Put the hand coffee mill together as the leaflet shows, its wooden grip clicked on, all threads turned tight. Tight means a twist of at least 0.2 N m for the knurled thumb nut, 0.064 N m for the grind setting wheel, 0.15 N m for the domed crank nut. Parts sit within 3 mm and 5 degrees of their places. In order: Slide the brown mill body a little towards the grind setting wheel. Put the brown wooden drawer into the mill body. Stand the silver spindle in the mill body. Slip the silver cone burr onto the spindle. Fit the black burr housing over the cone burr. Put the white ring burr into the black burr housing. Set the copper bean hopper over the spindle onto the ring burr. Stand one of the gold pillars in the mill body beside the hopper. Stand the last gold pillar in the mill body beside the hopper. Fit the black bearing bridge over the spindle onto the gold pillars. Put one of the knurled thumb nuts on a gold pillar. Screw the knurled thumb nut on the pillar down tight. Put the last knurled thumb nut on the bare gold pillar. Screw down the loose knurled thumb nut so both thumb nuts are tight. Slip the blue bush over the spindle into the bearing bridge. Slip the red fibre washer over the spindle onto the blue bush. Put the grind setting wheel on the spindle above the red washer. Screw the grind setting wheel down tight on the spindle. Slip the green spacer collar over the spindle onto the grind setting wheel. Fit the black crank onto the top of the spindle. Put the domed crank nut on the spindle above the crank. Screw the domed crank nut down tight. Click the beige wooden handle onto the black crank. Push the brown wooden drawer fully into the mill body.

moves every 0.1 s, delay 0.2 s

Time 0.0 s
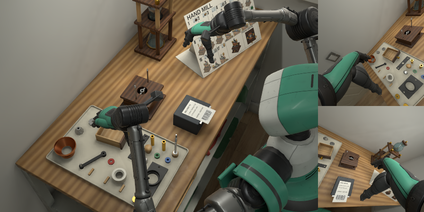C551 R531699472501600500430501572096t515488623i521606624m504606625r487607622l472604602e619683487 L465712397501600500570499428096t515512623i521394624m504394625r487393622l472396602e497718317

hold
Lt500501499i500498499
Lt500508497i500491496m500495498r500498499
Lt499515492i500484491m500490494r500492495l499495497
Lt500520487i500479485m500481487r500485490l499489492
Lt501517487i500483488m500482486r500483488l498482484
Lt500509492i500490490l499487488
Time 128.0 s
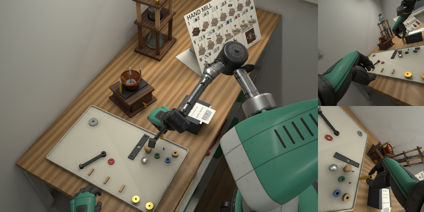C551 R497756440519597518430500571001t515536624i516559625m506544563r490541557l479541552e565708474 L447759364514584553521550416016t515468624i521438625m504438625r487437622l472435609e501755263

R483475551501498500500
R483475551
R483475552
R484475552501499500500
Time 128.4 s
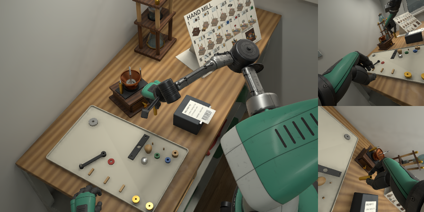C551 R491746458519597518429501570001t515536624i516559625m506545563r490542556l478542551e572710477 L447759364514584553521550416016t515468624i521438625m504438625r487437622l472435609e501755263

R484474551501498500500
R483475551
R483476550e494491496
R484480546501499501500
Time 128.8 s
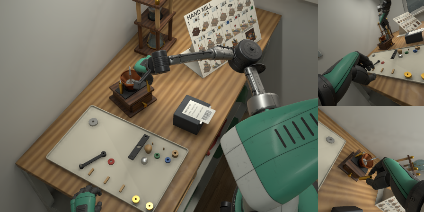C551 R484736480519596518427501569001t515536624i516559625m506545563r490542556l478542551e572709477 L447759364514584553521550416016t515468624i521438625m504438625r487437622l472435609e501755263

R486487540501498501500
R490497530
R493504519
R496507509
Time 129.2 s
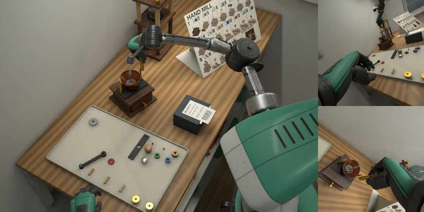C551 R478730499518597519426501567001t515536624i516559625m506545563r490542556l478542551e569707475 L447759364514584553521550416016t515468624i521438625m504438625r487437622l472435609e501755263

R498506502
R500503499
R500501499
hold
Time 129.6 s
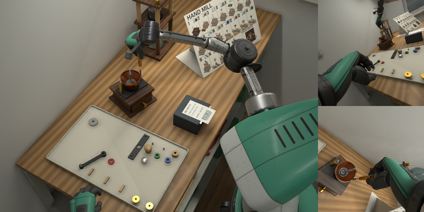C551 R477732502518597519426500567001t515536624i516559625m506545563r490542556l478542551e568708475 L447759364514584553521550416016t515468624i521438625m504438625r487437622l472435609e501755263

hold
hold
R501500499
R501502497501500502500
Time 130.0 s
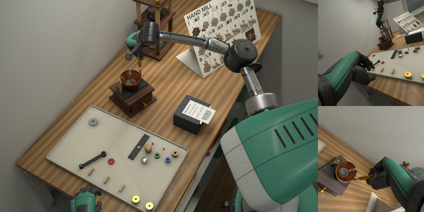C551 R477733502518597519426500567001t515536624i516559625m506545563r490542556l478542551e568708475 L447759364514584553521550416016t515468624i521438625m504438625r487437622l472435609e501755263

R501504497502500502500
R501505498502500502500
R501506499
R501506499
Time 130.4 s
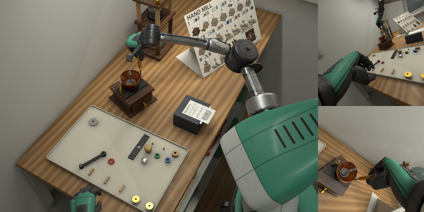C551 R477734501515596521426497567001t515536624i516559625m506545563r490542556l478542551e570709476 L447759364514584553521550416016t515468624i521438625m504438625r487437622l472435609e501755263

R500505500
R500502500
hold
hold
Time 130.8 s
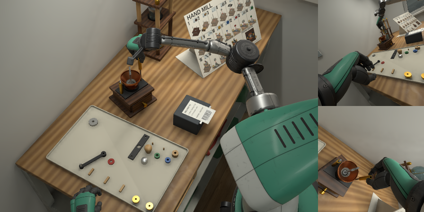C551 R477736501515596522426497567001t515536624i516559625m506545563r490542556l478542551e570710476 L447759364514584553521550416016t515468624i521438625m504438625r487437622l472435609e501755263

R500503500
R500507500
R500513500
R501517500
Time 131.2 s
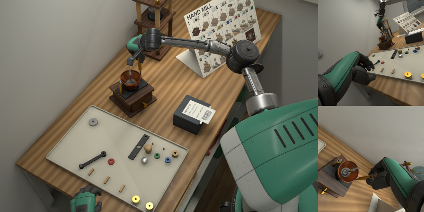C551 R477738501515596522426496567001t515536624i516559625m506545563r490542556l478542551e571711477 L447759364514584553521550416016t515468624i521438625m504438625r487437622l472435609e501755263

R501520500
R500520500
R500520500
R500519500e503503501
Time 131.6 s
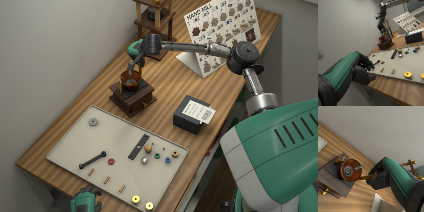C551 R477745501515596522426497567001t515536624i516559625m506545563r490542556l478542551e572713478 L447759364514584553521550416016t515468624i521438625m504438625r487437622l472435609e501755263

R500515500e504502501
R500511500e502500500
Re501502501
hold
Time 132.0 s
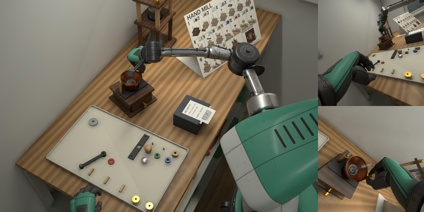C551 R477752501515596522426496567001t515536624i516559625m506545563r490542556l478542551e573714478 L447759364514584553521550416016t515468624i521438625m504438625r487437622l472435609e501755263

hold
hold
R500500500
R500501500
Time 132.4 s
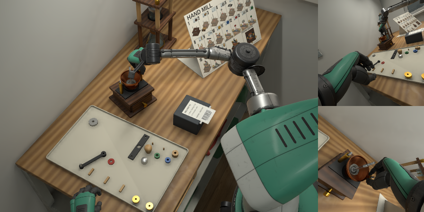C551 R477753501515597521426496567001t515536624i516559625m506545563r490542556l478542551e573715478 L447759364514584553521550416016t515468624i521438625m504438625r487437622l472435609e501755263

R500503500
R500504500
R500503500
R500502500
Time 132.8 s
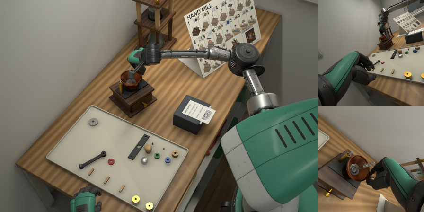C551 R477754501515597521426496568001t515535624i516559625m506545563r490542556l478542551e573715478 L447759364514584553521550416016t515468624i521438625m504438625r487437622l472435609e501755263

R500502500500499500500
hold
hold
R500500500
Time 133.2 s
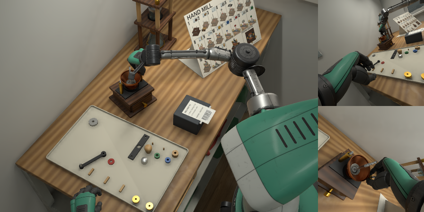C551 R477754501515596522426496567001t515536624i516559625m506545563r490542556l478542551e573715478 L447759364514584553521550416016t515468624i521438625m504438625r487437622l472435609e501755263

hold
hold
hold
R500500500
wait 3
Rt502508498r500501499
Rt501504499i501496499r500501500
Rt499500500i500501500r500499500
Rt500499500r500499500
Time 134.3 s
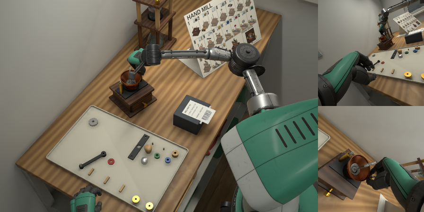C551 R477754501515597522426496567001t515536624i516559625m506545563r490542556l478542551e573715478 L447759364514584553521550416016t515468624i521438625m504438625r487437622l472435609e501755263

Rt500498500i500502500
Rt500498500i499502500
Rt500497500i499503500
Rt500496500i499503500m500500501r500500501
Ri500502500m500500502r500499504l500499501
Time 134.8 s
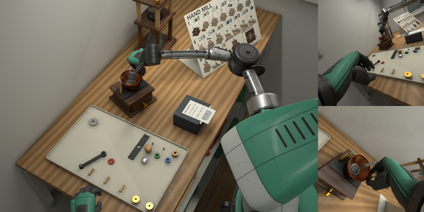C551 R477754501515596522426496567005t515533625i515562625m506545563r490542556l478542551e573715478 L447759364514584553521550416016t515468624i521438625m504438625r487437622l472435609e501755263

Rm500499507l501498505
Rm500499504r500499507l500498504
Rm500499507
Rm500500505r500500504l501498503
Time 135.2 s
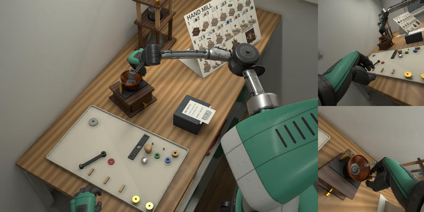C551 R477754501515597522426496567010t514529624i515564626m507544567r490541560l479540554e573715478 L447759364514584553521550416016t515468624i521438625m504438625r487437622l472435609e501755263

Rm500500505r500500502l501499503
Rr500500502
hold
R500497500l500500501
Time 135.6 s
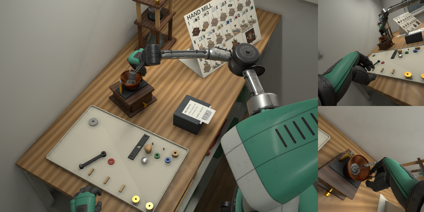C551 R477754501515597522426496567010t514529624i515565626m507543573r490540565l479538558e573715478 L447759364514584553521550416016t515468624i521438625m504438625r487437622l472435609e501755263

R501493500
R501492500l500500501
Rl500501501
R500498500
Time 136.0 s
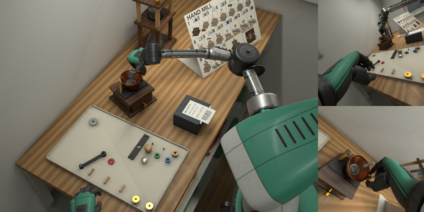C551 R477752501515597522426496567010t514529624i515565626m507543574r490540566l479538559e573715478 L447759364514584553521550416016t515468624i521438625m504438625r487437622l472435609e501755263

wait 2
Rt500498500i499503500
Rt500489502i499513502
Rt500474502i499528501
Rt501465499i500534498
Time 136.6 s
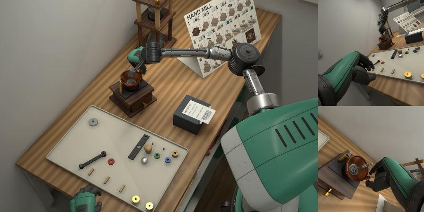C551 R477751501515597522426496567015t514526625i515569626m507543574r490540566l479539559e573715478 L447759364514584553521550416016t515468624i521438625m504438625r487437622l472435609e501755263

Rt501470496i501527496
hold
hold
hold
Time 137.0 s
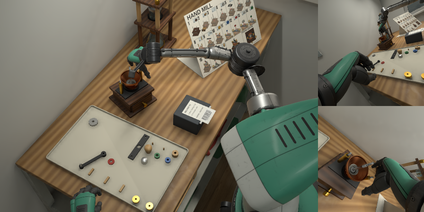C551 R477751501515596522426496567068t515490623i515604624m507543574r490540566l479539559e573715478 L447759364514584553521550416016t515468624i521438625m504438625r487437622l472435609e501755263

Rt500499500
R500499499t500506502i500494502
R500491499t500514502i500487502
R500479498t500515500i500483498
R499466489t500512496i500488495
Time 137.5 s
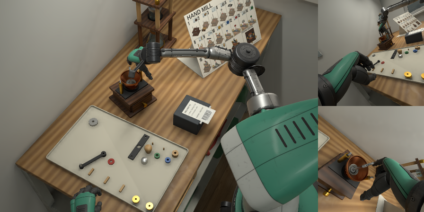C551 R477751501515596522426496567067t515491624i515602625m507543574r490540566l479539559e572715478 L447759364514584553521550416016t515468624i521438625m504438625r487437622l472435609e501755263

R499458478t500509491i500493493
R497463465497498503500t500505494i500496493
R496477455492495506500t500503495e500492498
R496495449489494508500t500503499i500498500e507498501
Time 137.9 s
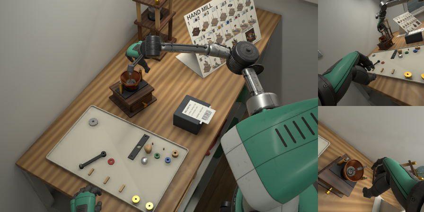C551 R476736493513597521425496566040t515509617i515584618m507543574r490540566l479539559e570710477 L447759364514584553521550416016t515468624i521438625m504438625r487437622l472435609e501755263

R496506447489494509500t498501498i500500499e507502502
R496514446489494508500t499500498e505507503
R495518446490494508500t500499498e502507502
R495522447490494508500e501504501
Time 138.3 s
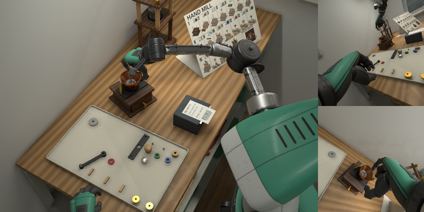C551 R474737471500600507420496560038t514511615i515583616m507543574r490540566l479539559e572711477 L447759364514584553521550416016t515468624i521438625m504438625r487437622l472435609e501755263

R496525448490494507500e499506501
R496528452490494508500e501508502
R496535456489494508500
R497542463492495506500
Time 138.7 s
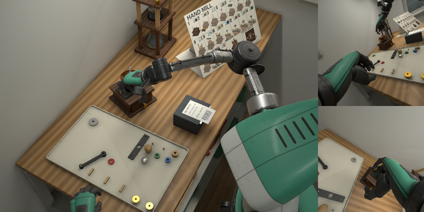C551 R471745451490599495417495555038t515510614i515583615m507543574r490540566l479539559e572713478 L447759364514584553521550416016t515468624i521438625m504438625r487437622l472435609e501755263

R497547470
R498544480499499501500
R498537489
R500525496
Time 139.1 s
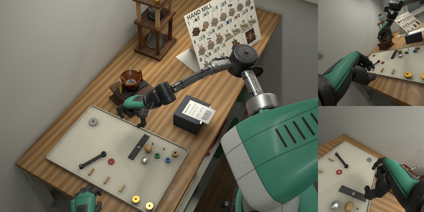C551 R470764436484598486414493551038t515510614i515583615m507543574r490540566l479539559e569718478 L447759364514584553521550416016t515468624i521438625m504438625r487437622l472435609e501755263

R500515499
R500507500
hold
hold
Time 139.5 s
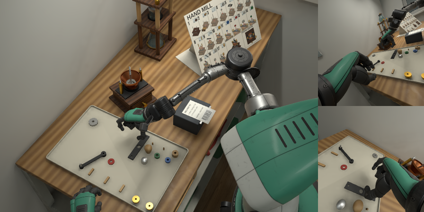C551 R469772435484598486414493551038t515510614i515583615m507543574r490540566l479539559e568720478 L447759364514584553521550416016t515468624i521438625m504438625r487437622l472435609e501755263

hold
R499500502t500497505i499505506
R498501503t501493509i500509510
R496503503500501500500t499492509i500507508
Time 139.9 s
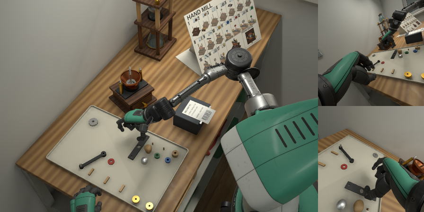C551 R469772435484598486414493551042t515508617i515587619m507543574r490540566l479539559e568721478 L447759364514584553521550416016t515468624i521438625m504438625r487437622l472435609e501755263

R495505503t500494505i500505504
R495507502t502496502
R497508502i500502500e499498500
R498508501t500498500
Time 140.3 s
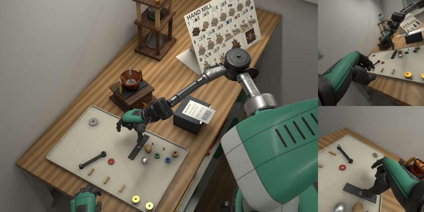C551 R467775436484598486415493552054t516500625i515594626m507543574r490540566l479539559e567721478 L447759364514584553521550416016t515468624i521438625m504438625r487437622l472435609e501755263

R499508500
R500507500
R501505500t499500500
hold
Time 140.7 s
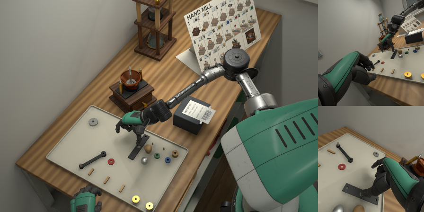C551 R467778436484598486415493552055t516499624i515595625m507543574r490540566l479539559e566721477 L447759364514584553521550416016t515468624i521438625m504438625r487437622l472435609e501755263

hold
R500500500
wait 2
R500503499
R500507499
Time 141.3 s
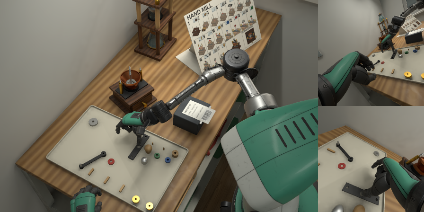C551 R467778436484598486415493552055t515499624i515595625m507543574r490540566l479539559e566721477 L447759364514584553521550416016t515468624i521438625m504438625r487437622l472435609e501755263

R500509500
R500508500
R499505500
R498502501
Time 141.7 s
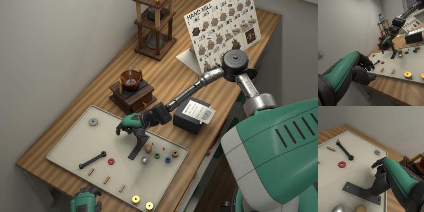C551 R467782436484598486415493552055t515499624i515595625m507543574r490540566l479539559e566722477 L447759364514584553521550416016t515468624i521438625m504438625r487437622l472435609e501755263

R495502503
R491502505
R489501507t500503500
R489500507500500501500
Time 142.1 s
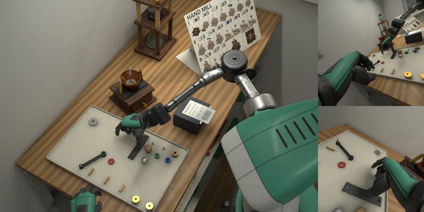C551 R464782438484598486415494552058t515496624i515595625m507543574r490540566l479539559e564722477 L447759364514584553521550416016t515468624i521438625m504438625r487437622l472435609e501755263

R489500507t500505501
R489500506
R491500505t500506501
R494500504t500507501
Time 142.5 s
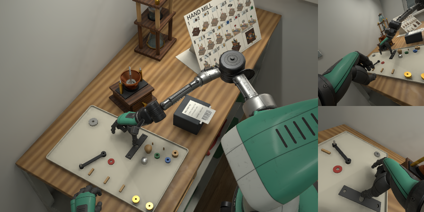C551 R461782440484598485415493552059t515495624i515595625m507543574r490540566l479539559e562723476 L447759364514584553521550416016t515468624i521438625m504438625r487437622l472435609e501755263

Rt500508501
hold
Rt500507501
Rt500506501
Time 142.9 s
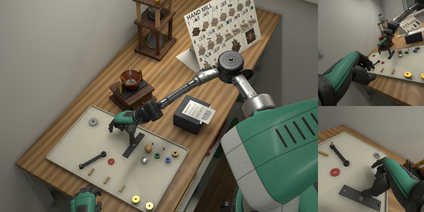C551 R459782441484598486415493552056t515498624i515595625m507543574r490540566l479539559e562723476 L447759364514584553521550416016t515468624i521438625m504438625r487437622l472435609e501755263

hold
R500499500
R500496500
R500491500t500499500i500494498
R501487499i500488489
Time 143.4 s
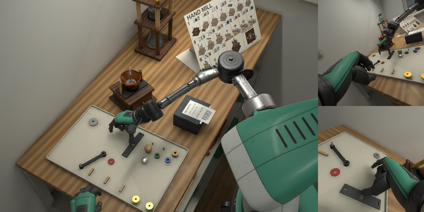C551 R459781441483598486415493552051t515502625i515595625m507543574r490540566l479539559e562722476 L447759364514584553521550416016t515468624i521438625m504438625r487437622l472435609e501755263

R503486498t500496499i501486484
R506488497i501489485e503492500
R507492496500500499500i502491493e504494501
R508495496499500498500t500506500i500500501r500500499
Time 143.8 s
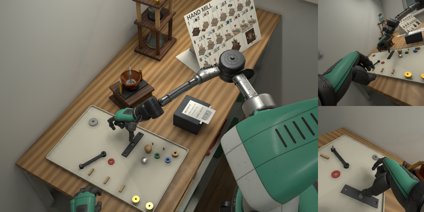C551 R460776440483598486415493552047t515499624i516578610m507543574r490540566l479539559e563721476 L447759364514584553521550416016t515468624i521438625m504438625r487437622l472435609e501755263

R508500495t499503500i500498499r499500500
R508501495499499498500t500505499i500497499
R508502495t500507493i500499498
R508502496499500498500t501514484i500498500
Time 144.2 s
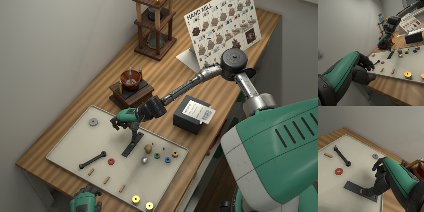C551 R464776438486598484414496551040t515503624i516573608m507543574r490540566l479539560e564720477 L447759364514584553521550416016t515468624i521438625m504438625r487437622l472435609e501755263

R508502495t501513484r501500500
R508502495499500499500t500510489
R508502496499499499500t499497501i500498499
R507502497499499498500t500501500i501496498m500500498r500500498l500500498
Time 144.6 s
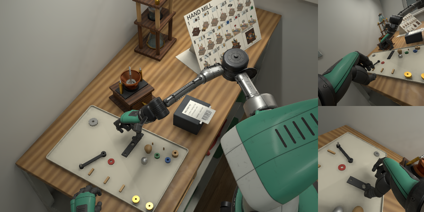C551 R467777436487598483414498551025t516518608i517572608m507543574r490540566l479539560e566721477 L447759364514584553521550416016t515468624i521438625m504438625r487437622l472435609e501755263

R505501497t501503498i500501500m500500501r499500500l501500500
R503501497t501502497i500501500m499500500
Rt500503498i499502501m500500501r500500501l500500501
R501500500
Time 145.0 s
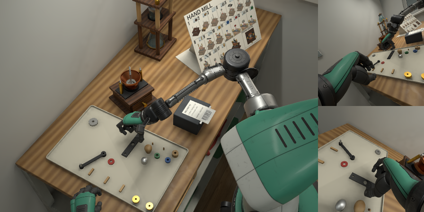C551 R469777435489598482414499551022t517520607i517572607m506543574r490540566l479539559e567721477 L447759364514584553521550416016t515468624i521438625m504438625r487437622l472435609e501755263

Rt500502500
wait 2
R502506498500502500500t500503500i500498500
R504514496499503500500t501505498i501495498m500500499r500500499l500500499
R504522496t500501500i500498500m500500501r500501500l501500500
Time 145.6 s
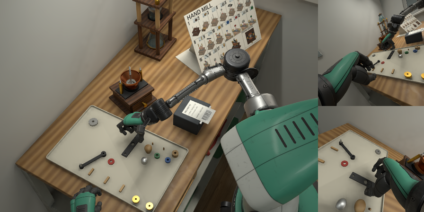C551 R470779434489598483415500552019t516523606i517571608m507543574r490540566l478539559e567721477 L447759364514584553521550416016t515468624i521438625m504438625r487437622l472435609e501755263

R502524498t500502499i500497499m499500500r500501500
R501518499t501510498i502490497m500500498r500500498l500500498
R500509500t501500500i500499500m500500501r500499500l500500501e496499498
Rt501506498i501494498m500500499r500500499l500500499
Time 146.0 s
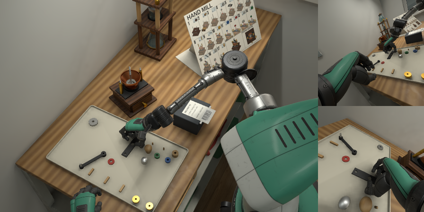C551 R470787433489598482415500553008t517530605i518563605m506543573r490540565l479539558e566724477 L447759364514584553521550416016t515468624i521438625m504438625r487437622l472435609e501755263

Rt500495502i499505502m500500502r500500501l500500501
Rt499495502i499504502r500500501
Rt500498502i500500502
Rt500502501i500496501
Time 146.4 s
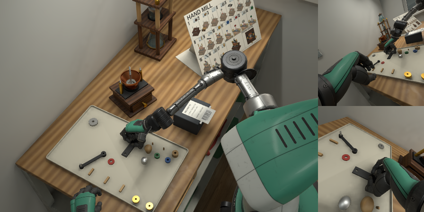C551 R470787433489598482415500553013t517527605i517567607m506543574r490540566l478539559e565723477 L447759364514584553521550416016t515468624i521438625m504438625r487437622l472435609e501755263

Rt500503501
Rt500504501i500495500
Ri501495500
Ri500499500
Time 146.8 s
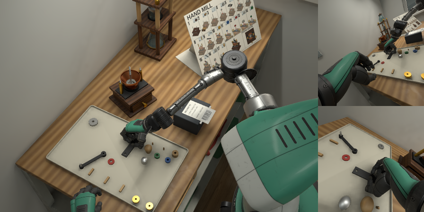C551 R470787433489598482415500553007t518530606i518562608m506543575r490540566l478539559e565723477 L447759364514584553521550416016t515468624i521438625m504438625r487437622l472435609e501755263

Rt500502500
Rt500503500
hold
Rt500503501
hold
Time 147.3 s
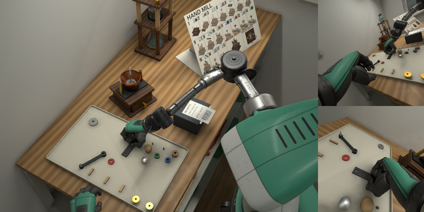C551 R470787433489598482415500553003t518535606i518562608m506543575r490540566l478539559e565723477 L447759364514584553521550416016t515468624i521438625m504438625r487437622l472435609e501755263

Rt500502501
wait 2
Rt499501500
Rt499497500i500499499
Rt500504497i501491496m500500498r500500499l501500499
Rt501512492i503485491m500500497r500500497l501500497
Rt502518489i504480487m500500497
Rt502515492i503486492m500500497r500500497l501500497
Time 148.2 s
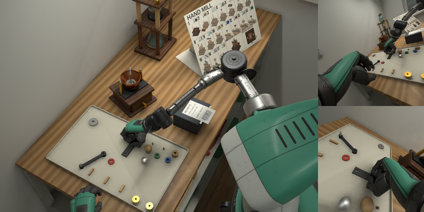C551 R470787434489598482415500553000t518538604i518558607m506543573r490540565l479539559e565723477 L447759364514584553521550416016t515468624i521438625m504438625r487437622l472435609e501755263

Rm500500497r500500497l500500498
Rt499497503i499500504m500500503r500500503l500500503
Rt500501503i500498503
Rt500499501i500501502
